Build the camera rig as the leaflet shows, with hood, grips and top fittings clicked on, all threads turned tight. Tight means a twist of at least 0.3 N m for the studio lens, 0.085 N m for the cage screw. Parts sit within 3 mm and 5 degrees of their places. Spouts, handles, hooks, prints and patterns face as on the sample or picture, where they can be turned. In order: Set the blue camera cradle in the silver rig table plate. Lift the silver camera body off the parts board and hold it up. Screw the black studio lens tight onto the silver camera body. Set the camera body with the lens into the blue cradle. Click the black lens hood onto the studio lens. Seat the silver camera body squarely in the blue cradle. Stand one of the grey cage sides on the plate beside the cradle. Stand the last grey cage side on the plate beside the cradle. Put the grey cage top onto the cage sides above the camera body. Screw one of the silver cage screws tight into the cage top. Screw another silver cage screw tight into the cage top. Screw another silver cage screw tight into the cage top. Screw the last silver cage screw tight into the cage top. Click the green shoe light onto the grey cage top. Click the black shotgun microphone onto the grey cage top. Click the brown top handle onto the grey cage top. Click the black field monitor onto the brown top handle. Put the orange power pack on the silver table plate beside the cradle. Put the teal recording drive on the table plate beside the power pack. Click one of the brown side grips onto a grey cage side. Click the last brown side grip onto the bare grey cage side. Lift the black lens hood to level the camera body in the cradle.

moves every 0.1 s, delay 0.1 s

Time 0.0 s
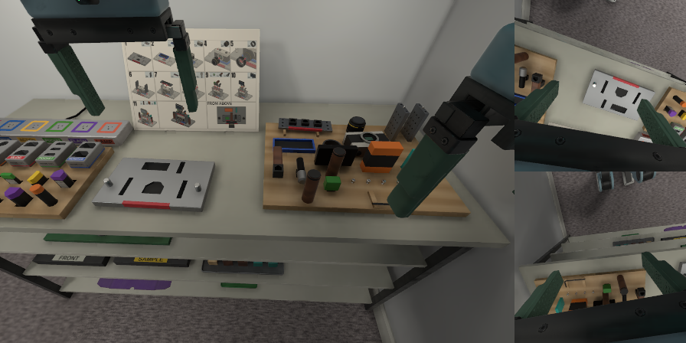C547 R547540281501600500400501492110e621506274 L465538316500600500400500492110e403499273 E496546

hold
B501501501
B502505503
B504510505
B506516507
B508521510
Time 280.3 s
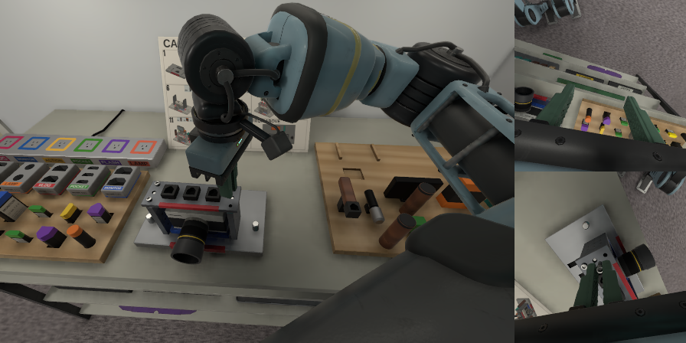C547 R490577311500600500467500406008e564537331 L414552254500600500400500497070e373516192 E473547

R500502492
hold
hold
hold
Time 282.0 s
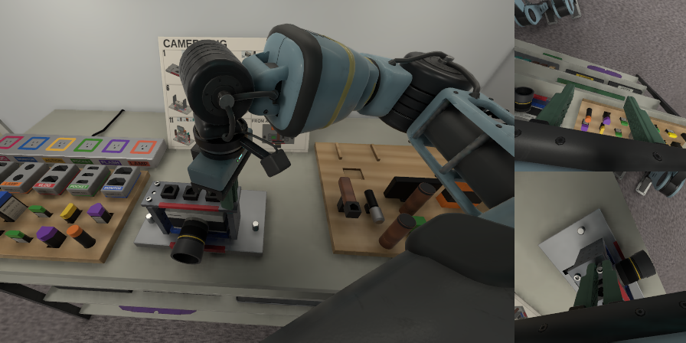C547 R490582309500600499467500406008e563540331 L414552254500600500400500497070e373516192 E473547

R501504500
R500500500500500500500
hold
hold
hold
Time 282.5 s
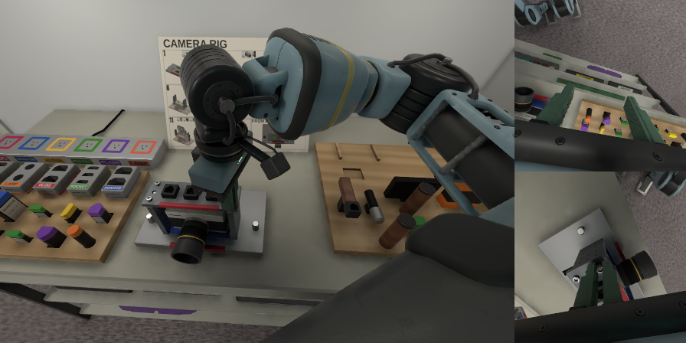C547 R490583309500600500467500406008e563540331 L414552254500600500400500497070e373516192 E473547

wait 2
R501500500500518500500
R501500500500537500500e502495500
R501500500500549499500e501483499
R501500500500554499500
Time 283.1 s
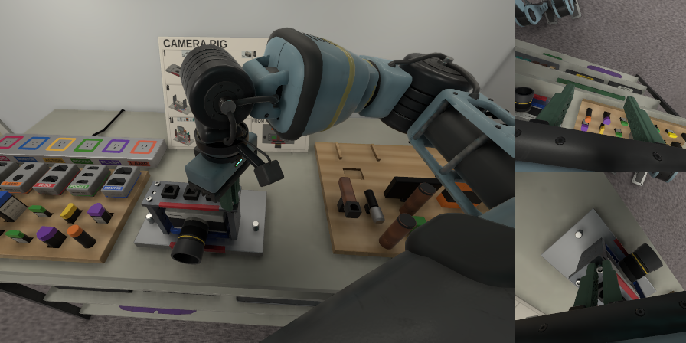C547 R490583309500600501444500417008e564539331 L414552254500600500400500497070e373516192 E473547

R501500500500557500500e500490499
R501500500501558500500
R501500499501557500500
R501500499500557500500
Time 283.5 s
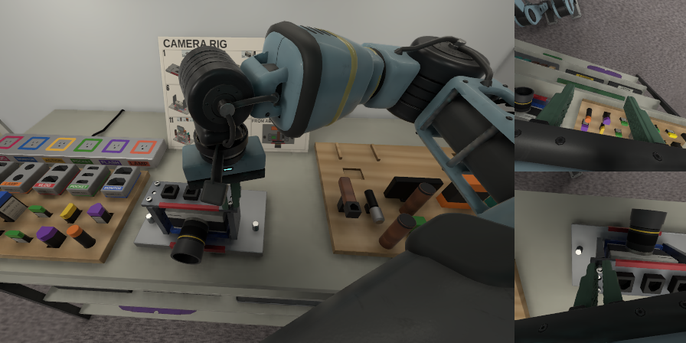C547 R490583309501600503401501485008e564534331 L414552254500600500400500497070e373516192 E473547

R501500499500557500500e497494499
R500500499500557499500
R500500499500558499500
R500500499501558499500e496492499
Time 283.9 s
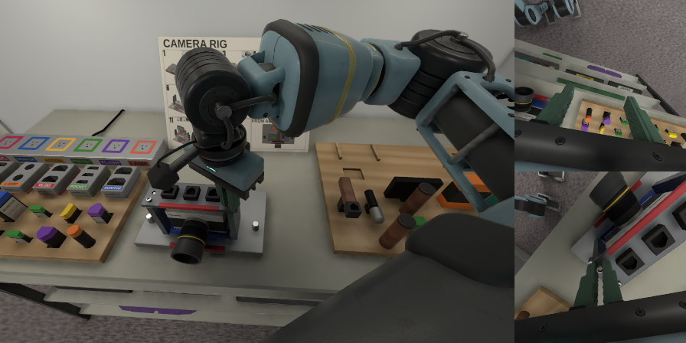C547 R490583309503600503424500564008e563532330 L414552254500600500400500497070e373516192 E473547

R500500498501559500500
R499500498501560500500
R499500499500560500500e499495500
R499500500500560500500
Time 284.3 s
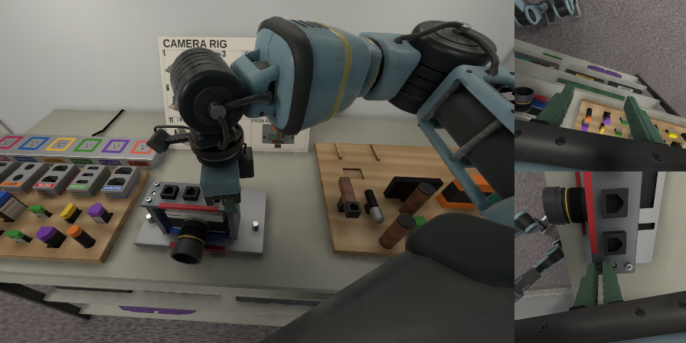C547 R490583309505600503500497600008e562530330 L414552254500600500400500497070e373516192 E473547

R499500500500561500500
R499500500501560500500e500492499 Le500501500
R498500500501559499500
R498500500500560499500
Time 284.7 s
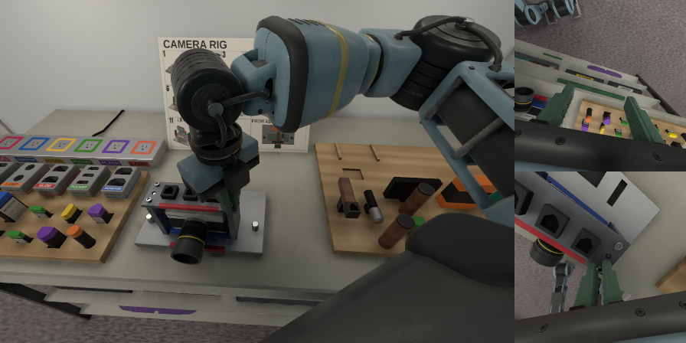C547 R490584309505600500578496563008e562528330 L414552254500600500400500497070e373516192 E473547

R498500500500561500500
R498500500501560500500e502491498
R498500500501556500500
R499500500501549500500
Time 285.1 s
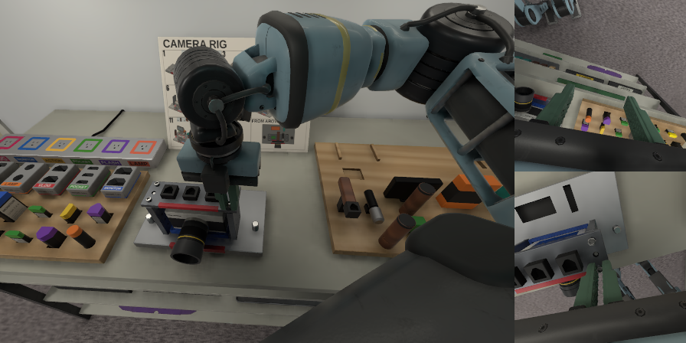C547 R490583309504600498598496478008e563524329 L414552254500600500400500497070e373516192 E473547

R499500500500521500500
R499500500499484500510
R499500500499458500509
R500501500500445500500
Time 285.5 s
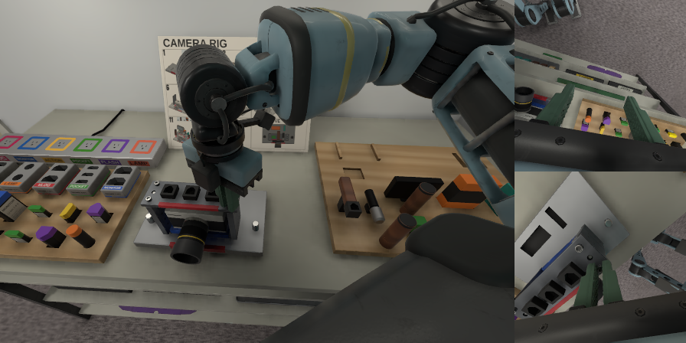C547 R490583309503600498587496451012e563523329 L414551254500600500400500497070e373516192 E473547

R501500500500441500500
R501500500500440500500
R500500500500440501500
R500500500499441501500
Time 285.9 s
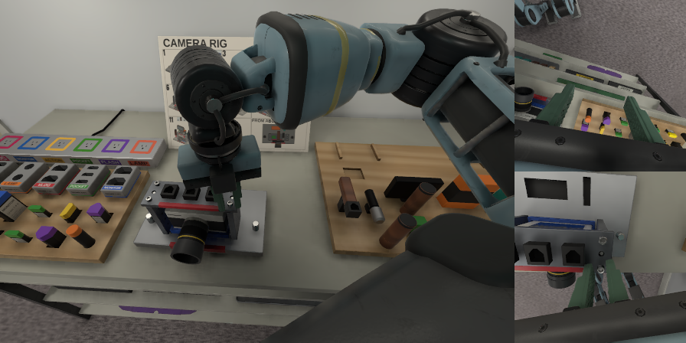C547 R490583309506600499594495533017e562527330 L414551254500600500400500497070e373516192 E473547

R501499501499441501500e500504500
R501500500499440501500
R501500500500440501500
R500500501500439501500e502506501
